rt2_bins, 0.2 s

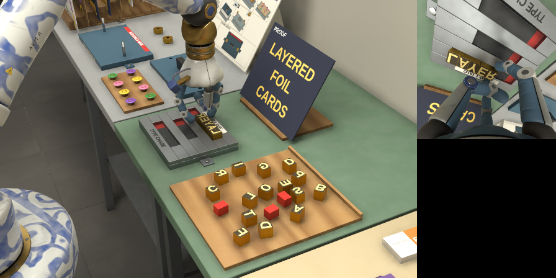R 625 40 30, 0 1 -100, 44 90 1, 38, tips 0 29 103, 23 12 147, -23 13 147. Base. Camera -188 -708 689, 62 56 -54, 65 -76 -4

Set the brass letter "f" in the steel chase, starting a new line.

0 128 128 128 128 128 128 191 128 128 128 126 128 128 130 127 128 128 128 128
